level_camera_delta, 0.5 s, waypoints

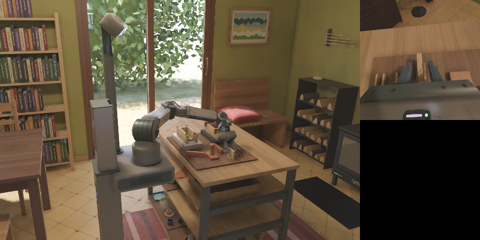R 328 796 1765, 25 72 -64, -93 0 -36, 38. Base. Camera 863, 0 32 95, 100 -1 0

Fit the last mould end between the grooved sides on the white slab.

R500501500500500500462 B500500500
